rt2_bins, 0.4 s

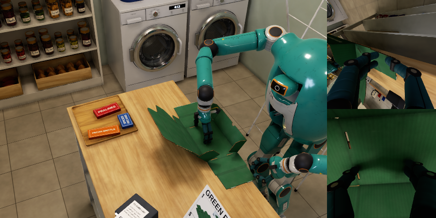R 493 -85 869, 0 1 -100, 6 100 1, 106, tips 0 -62 146, 12 61 147, -12 61 147. L 404 225 879, 34 -61 -72, 28 80 -54, 14, tips 0 17 145, 12 -14 147, -12 -15 147. Base. Camera 1157 926 2044, -32 -69 -65, -91 41 0

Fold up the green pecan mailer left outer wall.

0 128 128 128 128 128 128 40 128 128 128 128 128 128 128 128 128 111 119 112 141 68 138 230 128 128 128 128 128 128 128 129 128 128 128 128
